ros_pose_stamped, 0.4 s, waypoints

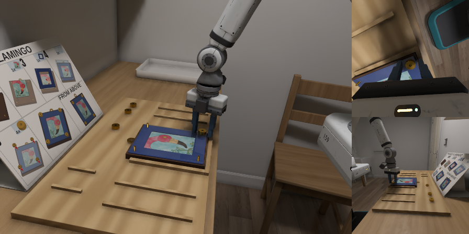R 496 -112 52, 0 0 -100, -92 38 0, 40. Camera 543 618 444, 5 -90 -44, -99 -9 8
pose: {position: {x: 0.4959, y: -0.1118, z: 0.0517}, orientation: {x: 0.555, y: -0.832, z: -0.001, w: 0.000}}
gripper: {position: 0.0404}

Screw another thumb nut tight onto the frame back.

pose: {position: {x: 0.5146, y: -0.1253, z: 0.0771}, orientation: {x: 0.631, y: -0.776, z: -0.002, w: 0.001}}
